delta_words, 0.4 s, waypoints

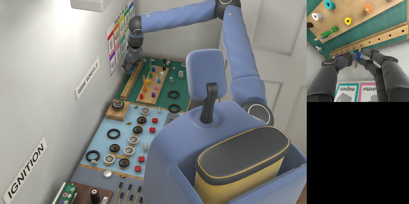R -112 1147 1593, -12 94 32, -70 15 -70, 9, tips 0 -14 177, 15 22 178, -15 12 179. Base. Camera 1249, 1 66 75, 100 -1 0

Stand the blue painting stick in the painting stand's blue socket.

R right 29 up 33 away 23 cw 9 close 9t500503499i500500500m500495499 B500500500
